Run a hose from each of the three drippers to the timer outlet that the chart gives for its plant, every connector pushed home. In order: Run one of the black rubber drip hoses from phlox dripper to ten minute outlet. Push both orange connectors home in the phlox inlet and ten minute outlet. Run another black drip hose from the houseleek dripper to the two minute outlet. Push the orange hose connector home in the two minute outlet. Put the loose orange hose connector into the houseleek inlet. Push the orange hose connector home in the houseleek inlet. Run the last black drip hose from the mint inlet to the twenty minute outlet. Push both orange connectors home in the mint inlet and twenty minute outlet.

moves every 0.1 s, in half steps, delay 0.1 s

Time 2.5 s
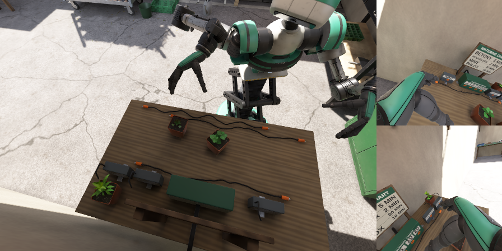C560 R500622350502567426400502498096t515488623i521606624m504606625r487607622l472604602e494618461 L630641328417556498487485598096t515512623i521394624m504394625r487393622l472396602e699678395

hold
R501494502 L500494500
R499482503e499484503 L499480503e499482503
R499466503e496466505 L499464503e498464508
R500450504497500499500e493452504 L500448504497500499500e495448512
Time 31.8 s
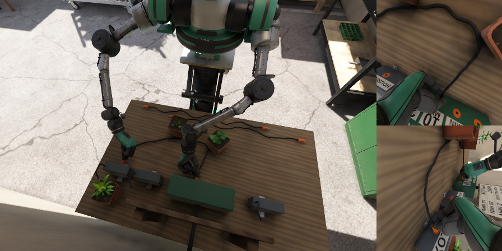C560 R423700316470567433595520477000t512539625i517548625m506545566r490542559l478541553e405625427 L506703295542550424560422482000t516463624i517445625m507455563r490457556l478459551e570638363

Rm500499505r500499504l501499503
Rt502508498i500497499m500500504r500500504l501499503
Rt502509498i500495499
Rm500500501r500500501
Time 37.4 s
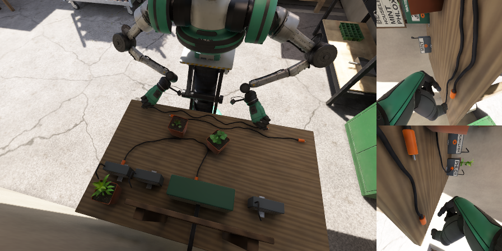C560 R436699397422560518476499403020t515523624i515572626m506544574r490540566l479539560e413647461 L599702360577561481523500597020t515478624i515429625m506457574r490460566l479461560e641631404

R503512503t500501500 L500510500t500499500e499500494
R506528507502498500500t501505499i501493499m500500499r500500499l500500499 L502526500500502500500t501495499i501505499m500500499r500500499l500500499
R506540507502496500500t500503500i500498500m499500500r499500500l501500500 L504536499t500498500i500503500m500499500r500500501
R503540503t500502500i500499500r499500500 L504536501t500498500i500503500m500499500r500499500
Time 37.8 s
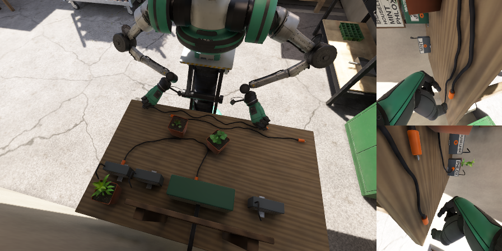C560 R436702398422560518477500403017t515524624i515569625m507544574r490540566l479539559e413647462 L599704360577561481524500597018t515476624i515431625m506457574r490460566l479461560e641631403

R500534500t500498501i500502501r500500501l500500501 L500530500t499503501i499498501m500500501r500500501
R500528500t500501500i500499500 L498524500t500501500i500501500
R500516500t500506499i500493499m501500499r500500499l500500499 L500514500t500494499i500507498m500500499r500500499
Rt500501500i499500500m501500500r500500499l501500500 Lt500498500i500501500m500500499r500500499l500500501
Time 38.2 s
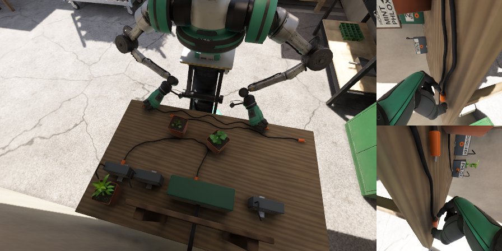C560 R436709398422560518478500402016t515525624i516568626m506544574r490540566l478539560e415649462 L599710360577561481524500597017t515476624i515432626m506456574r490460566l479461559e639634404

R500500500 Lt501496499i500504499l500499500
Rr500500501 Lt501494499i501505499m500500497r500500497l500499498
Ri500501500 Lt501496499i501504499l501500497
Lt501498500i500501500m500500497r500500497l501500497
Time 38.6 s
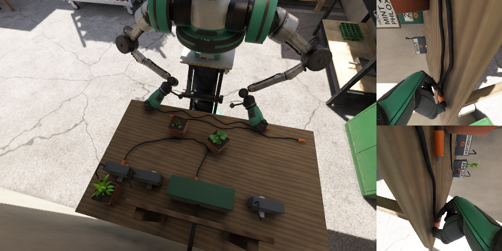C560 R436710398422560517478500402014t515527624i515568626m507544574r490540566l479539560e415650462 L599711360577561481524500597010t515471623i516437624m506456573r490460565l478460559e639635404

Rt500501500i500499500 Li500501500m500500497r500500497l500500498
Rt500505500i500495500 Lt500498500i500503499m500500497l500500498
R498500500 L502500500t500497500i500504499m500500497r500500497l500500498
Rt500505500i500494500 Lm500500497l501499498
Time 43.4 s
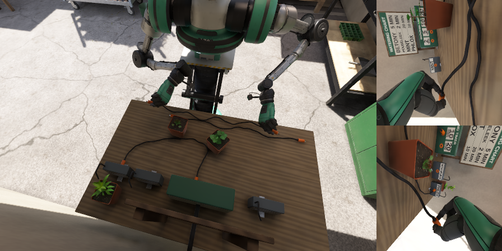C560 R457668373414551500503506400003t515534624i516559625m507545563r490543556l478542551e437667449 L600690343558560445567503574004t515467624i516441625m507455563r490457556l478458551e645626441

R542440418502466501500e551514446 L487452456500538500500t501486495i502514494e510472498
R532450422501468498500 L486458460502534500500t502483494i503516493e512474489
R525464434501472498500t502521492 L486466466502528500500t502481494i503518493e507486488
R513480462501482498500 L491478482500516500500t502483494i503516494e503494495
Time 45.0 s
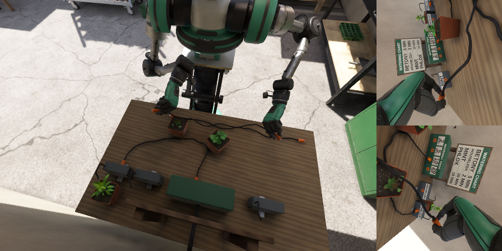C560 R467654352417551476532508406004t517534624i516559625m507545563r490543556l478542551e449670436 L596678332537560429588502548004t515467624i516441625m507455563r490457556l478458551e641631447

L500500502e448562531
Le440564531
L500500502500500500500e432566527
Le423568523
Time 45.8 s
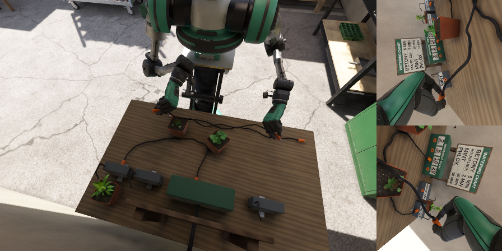C560 R467654352417551476532508406004t516533624i516559625m507545563r490543556l478542551e449670436 L596679332537560429588503548004t515467624i516441625m507455563r490457556l478458551e614657457

hold
hold
R502498500499498502500 L502498500
R501498498 L501494498
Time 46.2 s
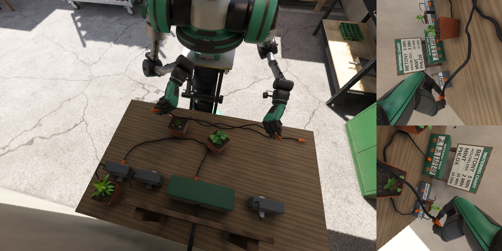C560 R467654352417551476532508406004t516533624i516559625m507545563r490543556l478542551e449670436 L596679332537560429588503548004t515467624i516441625m507455563r490457556l478458551e609661457

R504492485500492502500 L496486491502506500500
R510486467502486500500 L489480482502514500500
R516480447503478497500 L483476473502522500500
R517480434505472495500 L479474464504526499500
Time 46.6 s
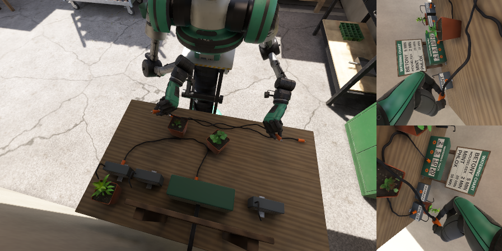C560 R468652349418549472537509407004t516533624i516559625m507545563r490543556l478542551e448670434 L595676330534560428590502544004t515467624i516441625m507455563r490457556l478458551e612660454

R514482421505466495500t501511497i502489497 L471470456504530499500e556488425
R512490413505462495500t501513496i502487495 L461474450503534497500e550488412
R504502408507460494500t501515495i503485494 L449482444503534497500e543488405
R500516409507460494500t501517494i503482493 L442494440503534495500e533486399
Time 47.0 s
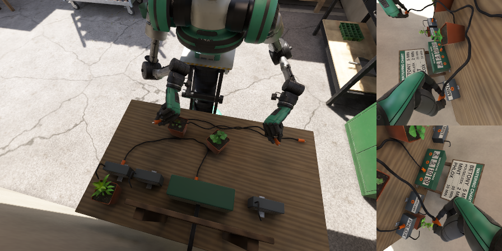C560 R472649333426553457556511418003t516534624i516559626m507545563r490543556l478542551e448667425 L589671322520562424597500526004t515467624i516441625m507455563r490457556l478458551e623658441

R493532413507460496500t501519493i503481492 L433506438503532495500t501489496i502511496e519488399
R489548422508460498500t502521492i504479491 L425518438503530495500t501487496i502513495e502494399
R483562438508462498500 L418530442503526495500t501485495i502516494e485504407
R480572451506466499500 L411540446501524496500t502483494i503517493e469512415
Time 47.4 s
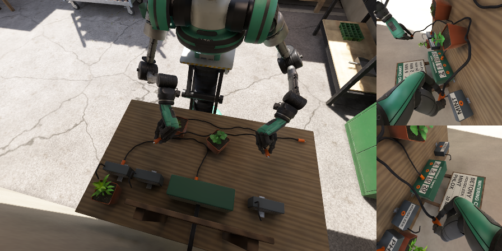C560 R472655316441557443576515436003t515534624i517559625m507545563r490543556l478542551e444663420 L576672309505563423600496504004t515467624i516441625m507455563r490457556l478458551e627656420

R478582468504468499500i495479490 L408546452499520496500t502481493i504519492e455518427
R478586479504470499500t507518493i493479490 L405548457500518498500t502480492i504520491e445520435
R477590489504472501500t510517494i493478490 L405552464500516498500e439522443
R478590495504474501500 L405552466500514498500t503481493e434520448
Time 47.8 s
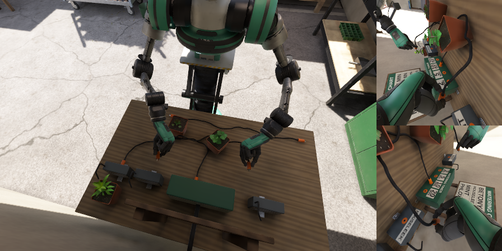C560 R469670307454560434588517455000t511537622i525557625m507545563r490543556l478542551e438661422 L558681299496564423599493490002t515466623i520442625m507455563r490457556l478458551e619658405

R479586499504476501500t512519493i499478490 L412550470500512498500e436518456
R482572500504480501500t509514495i500485494 L422542474500512498500t507482494i497521491
R486558501502484501500t505509498i499491497 L436536481500510498500
R488546501502488501500t500509497i501492497 L449528486500506498500t509482493
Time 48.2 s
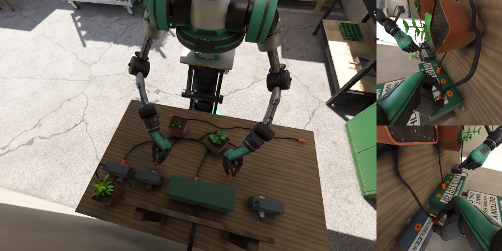C560 R465687306465561429594519470003t519534624i516558625m507545563r490543556l478542551e434660425 L541691293491564424598491481001t512465623i523443625m507455563r490457556l478458551e607661395

R494534501502490500500t498510497 L465518490500504500500
R494522501502494500500 L476512494500504500500t509484495i496518492
L489506497t508491497i495511495
R500504500 Lt506493498i497508496
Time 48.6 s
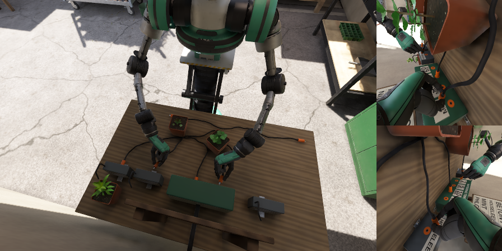C560 R463695306470562428595520477003t519534624i516559625m507545563r490543556l478542551e432659425 L533695290488564424597490477002t514466623i520442625m507455563r490457556l478458551e601662391

R500500500t498509497 Lt502491498i501506498
Lt500490497
Lt499490497
hold
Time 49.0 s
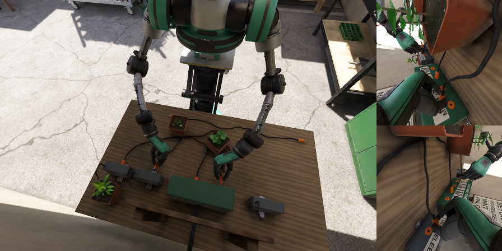C560 R463695306470562428595520477003t518534624i516559625m507545563r490543556l478542551e432659425 L532695290488564424597490477004t519468624i516441625m507455563r490457556l478458551e601662391

hold
R498500500512496497500 Lt500492498i501509497
R494500499523490494500 L500502500
R487502497531488492500t498509497i501490496 L507510496506506499500
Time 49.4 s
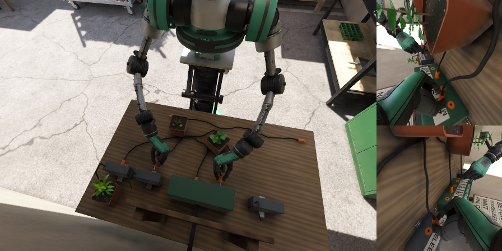C560 R463695306471564429596520478003t518534624i516559625m507545563r490543556l478542551e432658425 L532695290488564424597490477004t517467624i516441625m507455563r490457556l478458551e601662391

R485506496533488492500 L515522492514512497500i501507498
R484512494533490492500t498508498i501491498 L518524489516514496500
R484514492529490491500 L516524488516512496500t500492498
R486516493519494493500 L510518489510508498500
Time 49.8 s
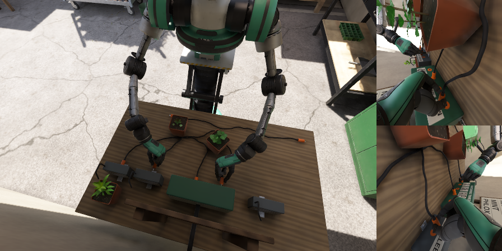C560 R460697306479579443598519490003t517534624i516559625m507545563r490543556l478542551e432653415 L534699289485569429595490470004t517468624i516441625m507455563r490457556l478458551e600660388

R490512494t499507498i502490497 L504514493
R495506495 L501508496
R496500493 L501500494
R498498490 L500498492
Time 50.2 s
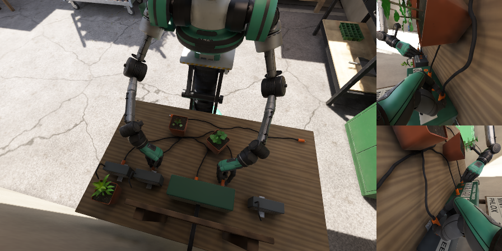C560 R458700305483584449598517494003t516534624i516559626m507545563r490543556l478542551e434650411 L535703287483572433594491466004t517468624i516441625m507455563r490457556l478458551e599659385

R499500488 L498498490
R499500488 L497500488
R497500488 L497500488
Rt497510497i501489496 L496500491t498492497i501508497
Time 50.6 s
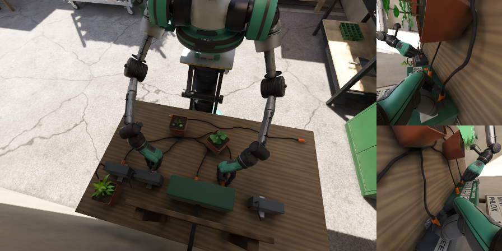C560 R458700303483584449598517494003t517534624i516559626m507545563r490543556l478542551e435650409 L535702286483572433594491466004t517468624i516441625m507455563r490457556l478458551e597658383

Rt498512496i502487495 Lt498490497i502510497
Rt498514495i502486494 Lt498488496i502512496
R499500496t498516495i502485494 L499498494t498485495i502514495
Rt498517494i503483493 Lt498483495i502515494
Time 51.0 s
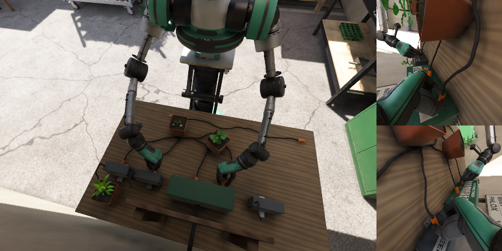C560 R458700302483584449598517494002t517534624i516558625m507545563r490543556l478542551e436649408 L535702285483572433594491466004t517468624i516442625m507455563r490457556l478458551e597658382

R499500496t501509497i502491497 L498498492t498482494i503517493
R499498494t502510496i502489496 L498498490
R496496491t500498502i499503502m499499511r500497510l501498509 L495498489
Ri499502502 L495498489
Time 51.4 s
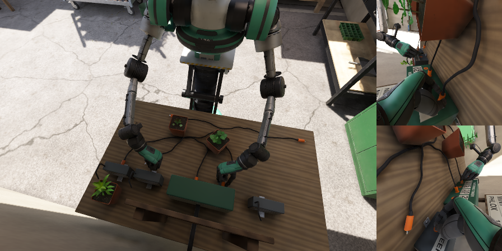C560 R457699301483584449598517494000t516541622i518551623m507545563r490543556l478542551e436649407 L535702285483573433594491466003t517467624i516442625m507455563r490457556l478458551e596658382

R499500494t499500502i499501502
Rt500503501i500497501m500500503r500500503l500500502 L498498490
Rt500504500
Rt501508497i502490497m500500499r500500499l500500499 L500500498500500500500
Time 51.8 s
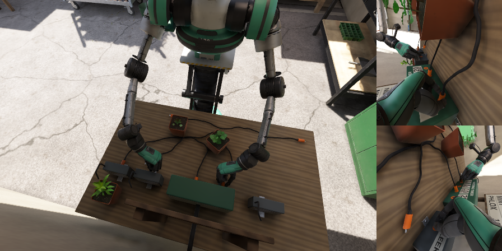C560 R457699301483584449598517494000t515540625i516553626m506544574r490540566l479539560e436648406 L535702285483573433594491466003t518467624i516442625m507455563r490457556l478458551e596657382

Rt502516494i503484494m500500497r500500497l500500497
Rt502520492i503480492l501500497
Rt502518493i502483492m500500497r500500497 L497500497t497482494i503517493
R500500500t500504499i498500500m500500497r500500497l501501498
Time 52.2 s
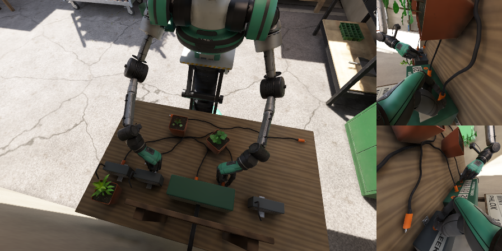C560 R457699300483584449598517494000t515541624i519549625m506544572r490540563l479539557e436648406 L535703285483573434594491466003t517467624i516442625m507455563r490457556l478458551e596657382

Ri499500500m500500499r500501499l500500499
Rt501511496i501491496m500500497r500500497l500500498
Rt501505498i501496498m500500497r500500497l500500498 L497498495
Rr500501498 L496498493
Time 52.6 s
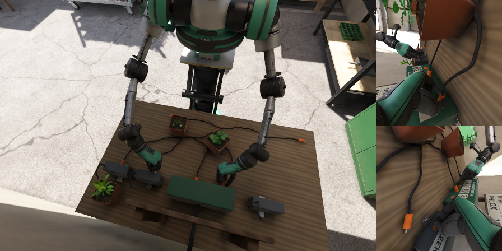C560 R457699300483584449598517494000t514541624i517552626m506544569r490541561l479540555e436648406 L535703285483573434594491466003t516467624i516442625m507455563r490457556l478458551e596657382

L493496489
Ri501496499m500500501r500501501 L492496485
Rl500500501 L494496485
Lt495482494i503517493
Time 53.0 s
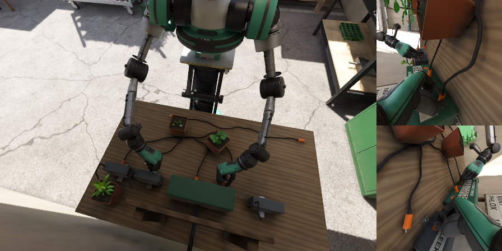C560 R457699301483584449598517494000t514542624i518553626m506544567r490541559l479540554e436648406 L535702284483573434594491466003t517467624i516442625m507455563r490457556l478458551e596657381

hold
Rt501503499
hold
Lt496488496i502511496
L496498493t499497499i500503499
L499500496t500501500i500499500
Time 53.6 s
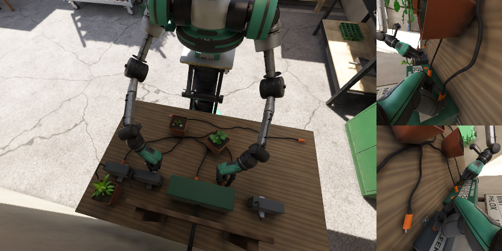C560 R457699301483584449598517494000t514541624i518552626m506544568r490542560l478540555e436648406 L534702284483573434594491466004t517468624i516442625m507455563r490457556l478458551e595657381

L500502502494496501500t500501500i500499500
Ri500497499 L502504510490492502500t500501500i500498500
L505504521486490503500t500502500i500498500
L507504529486490503500
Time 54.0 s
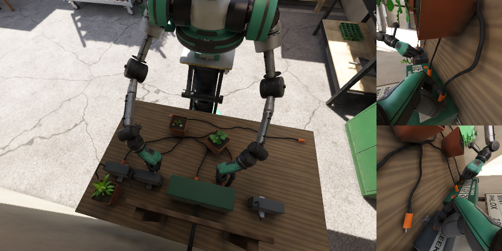C560 R457699300483584449598517494000t514541624i518552626m506544568r490542560l478540555e436648406 L534703285485570430595490470008t517470624i516440625m507455563r490457556l478458551e597659383

L509504529486490503500
L507502521488492503500t499500500i499498500m500500502r500501502l500501501
L502500510492496502500i499497500m500501507r500502506l501502505
Rt500503498 L500500502496498501500t498500500i499497501m500500506r500501505l500501504
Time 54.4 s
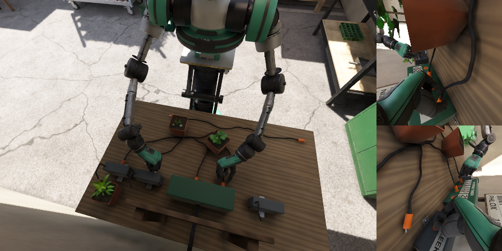C560 R457699300483584449598517494000t514541624i518552626m506544568r490542560l478540555e436648406 L536703290488563424597490476010t517471624i516438625m507455564r490458557l478459552e601662392

Lm500500503r500501503l500501503
Li500499500m500502504r500500502l500500502
Lt499499500i500502500m500501506r500501505l501501505
Lt500495500i501506500
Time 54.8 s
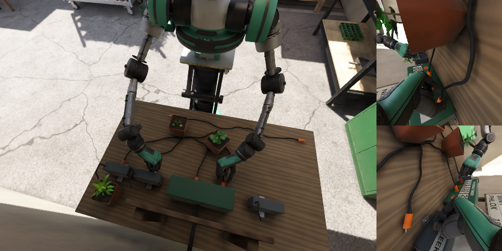C560 R457699300483584449598517494000t514541623i518552626m506544568r490542560l478540555e436648406 L536703289488563423597490477010t515471624i515435625m507457570r490459562l478460556e602663393

Lt500495500i501505500
L502500500t500495500i501506500
Lt500496500i501505500
Lt499496500i500505500
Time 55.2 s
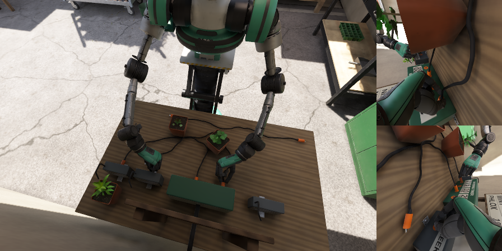C560 R457699300483584449598517494000t514541623i518552626m506544568r490542560l478540555e436648406 L536703289488563423597490477002t515466624i516441626m507457574r490460566l479461560e602663393

Lt499496500i500506500
Lt500499499i500503499
Lt501494498i501508497m500500499r500500499l500500499
L500498500t502485495i503516494m500500497r500500497l501500497
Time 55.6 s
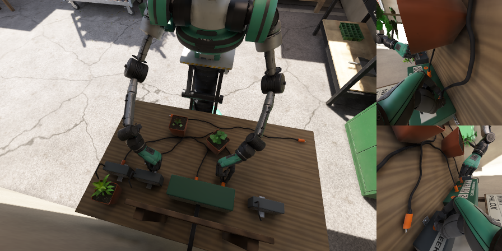C560 R457699300483584449598517494000t514541623i518552626m506544568r490542560l478540555e436648406 L537703290488563423597490477000t515465625i516445626m507457574r490460566l479461560e602663393

L498496500t502481494i503516493
L498494499i503515494m500500497r500500497l501500497
L497494497i502515494m500500497r500500497l501500497
L496494491t501480494i502516493m500500497r500500497
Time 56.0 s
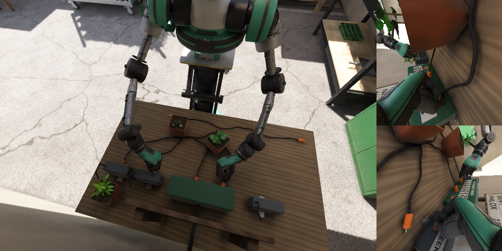C560 R457699300483584449598517494000t514541623i518552626m506544568r490542560l478540555e436648406 L536703289488563423597490477000t516465625i518447626m507457571r490460563l479461557e602663393

Rt501504499 L496494483m500500497r500500497l500500498
L494492475m500500497r500500497l500500498
L494492468
L495494470m500500497r500499498l500499498
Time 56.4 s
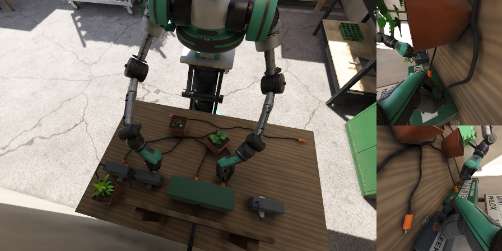C560 R457699301483584449598517494000t514541623i518552626m506544568r490542560l478540555e436648406 L536702289488564424597490477000t517464625i516447626m507457567r491460559l479461554e601662391

hold
hold
L501496479m500499498r499499499l500499499
hold
L502498481
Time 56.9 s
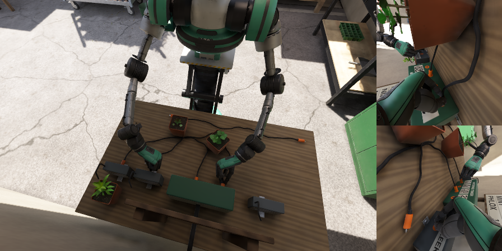C560 R457699301483584449598517494000t514541623i518552626m506544568r490542560l478540555e436648406 L535702288488564424597490476000t518464625i517446626m507456564r490459557l479460552e600662390

L502500489m500499499r500499499l500499499
L501502498
L503502503
L504504507
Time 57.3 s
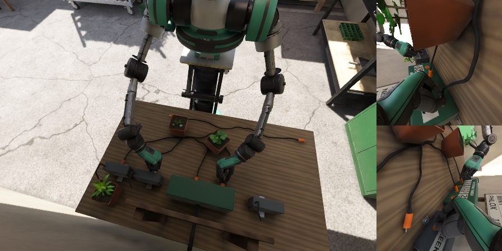C560 R457699300483584449598517494000t514541623i518552626m506544568r490542560l478540555e436648406 L535702288488563423597490477000t517464625i516446626m507455562r490458556l478458551e600662391

hold
Lt500485495i503515495r500499500
hold
Lt500484495i502517494
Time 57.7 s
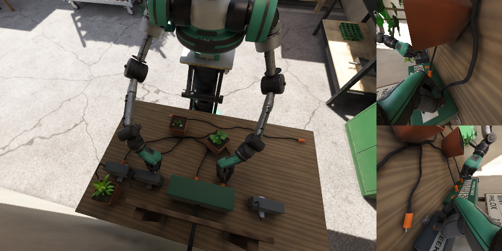C560 R457699300483584449598517494000t514541623i518552626m506544568r490542560l478540555e436648406 L536702288488562423597490477000t516463625i517445627m507455562r490457556l478458551e601662392

Lt501483494i502519493
hold
Lt501482494
hold
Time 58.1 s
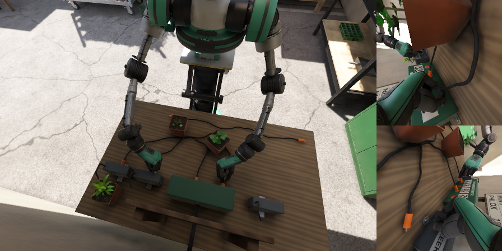C560 R457699300483584449598517494000t514541623i518552626m506544568r490542560l478540555e436648406 L536702288488562423597490477000t518463625i525448626m507455562r490457556l478458551e601662392

Rt501503499i501497499
R499496504498502499500t501500500i500501500m500500501r500499501l500500501
R498494507494506499500t500490501i498510501m500500504r499500502l500500502
R497494511487510499500t500481501i499519501m500500506r499501503
R496494515483514498500t500481500i498519500m500500505r500501503l500500502
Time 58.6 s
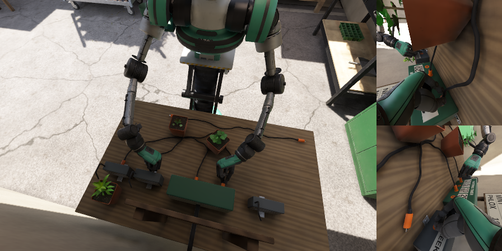C560 R457699301482583448598516492000t514539623i518555626m506544569r490541561l478540556e435649408 L536702288488562423597490477000t518464625i526448626m507455562r490457556l478458551e601662392

R493494520479520497500t500488500i498511499r500500502l500500502
R491492523477524497500i499504499m500500501r500500502
R492494527477526497500t500499500r500499501
R490496527477528499500r500499501l501500501
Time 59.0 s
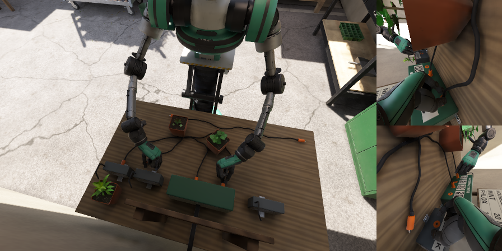C560 R455698304477576440597512478022t514521624i516572626m506544574r490542564l478540558e432654419 L536702288488562423597490477000t518464625i526448626m507455562r490457556l478458551e601662392

R493500529479532499500t500501500i499499500r500499501
R492500527482532500500
R492504527484534500500r500499501l500499501
R492508527486534501500
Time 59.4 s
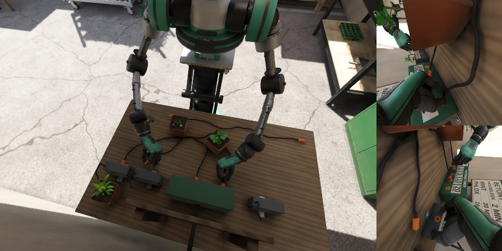C560 R453697309465568436590506457021t514521624i515572626m506544574r490541565l479540559e431660431 L536702288488562423597490477000t518464625i526448626m507455562r490457556l478458551e601662392

R492512527488532501500t501501500
R492512525490530502500
R495512520492524502500
R496510515494520501500
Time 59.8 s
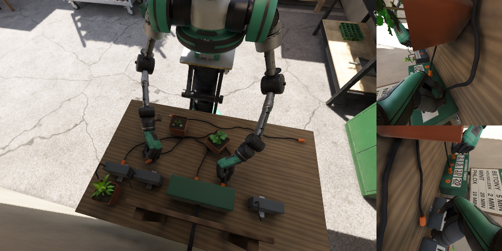C560 R451699314451562439579501438021t515522624i515572626m506544574r490540566l478539560e440668440 L536702288488562423597490477000t518464625i526448626m507455562r490457556l478458551e601662392

R496506509
R499504504
hold
hold
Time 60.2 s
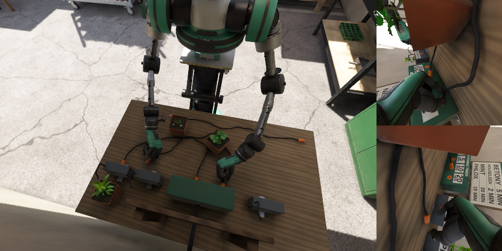C560 R450700316446561442573500431020t515522624i515572626m506544574r490540566l478539560e446670443 L536702288488562423597490477000t518464625i526448626m507455562r490457556l478458551e601662392

R500498500500502500500
hold
hold
R503514495500498500500t500503500i500497500
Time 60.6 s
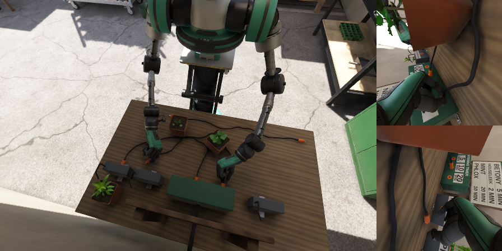C560 R450700315445561443572500431020t515522624i515572626m506544574r490540566l478539560e447671443 L536702288488562423597490477000t518464625i526448626m507455562r490457556l478458551e601662392

R505528488i500496499
R505534488500498502500t500509499i501490498m500500498r500501498l501501498
R503532495t500499500i500499500m500500501r500501500l501500500
R500526502t500505499i500495499m500500499r500500499l500500499
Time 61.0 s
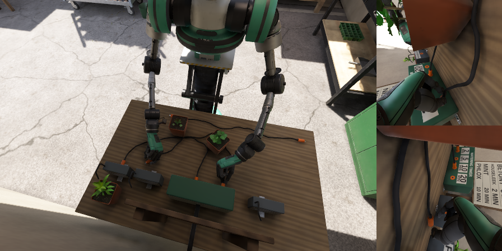C560 R451705314445561442573500431014t515526624i515567625m506544574r490540566l479539559e448671441 L536702288488562423597490478000t518464625i526448626m507455562r490457556l478458551e601662392

R501520504t500498501i499503501m500500501r500500501l500500501
R500510502
Rr500500501
Rt500498500i500503500
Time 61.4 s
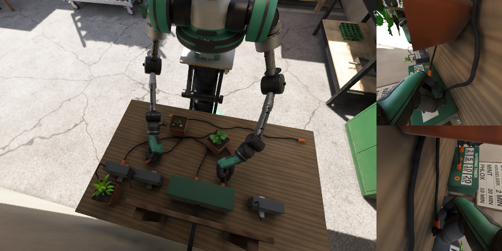C560 R451709314445560442573500432012t515527624i515566625m506543574r490541566l479539559e448671441 L536702288488562423597490477000t518464625i526448626m507455562r490457556l478458551e601662392

L499502506
Rt501498500
Rt501504501i500498501
R498500500t501504500
Rt500505500i500496500
Rt501506500i501493500
